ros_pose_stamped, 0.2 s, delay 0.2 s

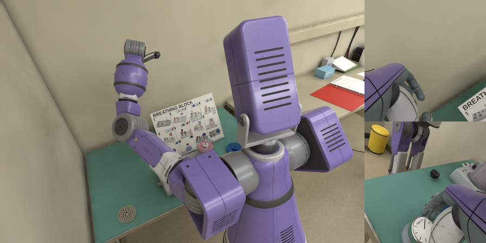R 396 -417 36, 0 -1 -100, -41 91 -1, 61, tips 15 9 124, 24 85 126, 6 85 125, -10 40 66. L 599 176 485, 0 0 -100, -100 1 0, 12, tips 17 -28 106, 17 -66 108, 6 -43 74, -10 -41 66. Base. Camera -256 347 910, 73 -31 -61, -43 -90 -7
right_pose: {position: {x: 0.3957, y: -0.4171, z: 0.0356}, orientation: {x: 0.210, y: -0.978, z: 0.006, w: 0.002}}
right_gripper: {position: 0.0611}
right_thumb: {thumb_x: 0.0146, thumb_y: 0.0089, thumb_z: 0.1243}
right_index: {index_x: 0.0236, index_y: 0.0848, index_z: 0.1255}
right_middle: {middle_x: 0.0060, middle_y: 0.0852, middle_z: 0.1250}
right_ring: {ring_x: -0.0101, ring_y: 0.0399, ring_z: 0.0657}
left_pose: {position: {x: 0.5985, y: 0.1755, z: 0.4846}, orientation: {x: 0.705, y: -0.710, z: 0.003, w: 0.000}}
left_gripper: {position: 0.0123}
left_thumb: {thumb_x: 0.0174, thumb_y: -0.0275, thumb_z: 0.1061}
left_index: {index_x: 0.0172, index_y: -0.0665, index_z: 0.1082}
left_middle: {middle_x: 0.0064, middle_y: -0.0432, middle_z: 0.0741}
left_ring: {ring_x: -0.0100, ring_y: -0.0405, ring_z: 0.0656}
base: {forward: 0.0000, left: 0.0000, turn_left: 0.000}

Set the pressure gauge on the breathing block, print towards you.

right_pose: {position: {x: 0.3956, y: -0.4174, z: 0.0351}, orientation: {x: 0.210, y: -0.978, z: 0.007, w: 0.002}}
right_gripper: {position: 0.0503}
right_thumb: {thumb_x: 0.0146, thumb_y: 0.0149, thumb_z: 0.1243}
right_index: {index_x: 0.0236, index_y: 0.0798, index_z: 0.1255}
right_middle: {middle_x: 0.0060, middle_y: 0.0802, middle_z: 0.1250}
right_ring: {ring_x: -0.0101, ring_y: 0.0401, ring_z: 0.0653}
left_pose: {position: {x: 0.5983, y: 0.1754, z: 0.4849}, orientation: {x: 0.705, y: -0.710, z: 0.003, w: 0.000}}
left_thumb: {thumb_x: 0.0171, thumb_y: -0.0270, thumb_z: 0.1065}
left_index: {index_x: 0.0177, index_y: -0.0658, index_z: 0.1081}
left_middle: {middle_x: 0.0064, middle_y: -0.0433, middle_z: 0.0743}
left_ring: {ring_x: -0.0100, ring_y: -0.0404, ring_z: 0.0651}
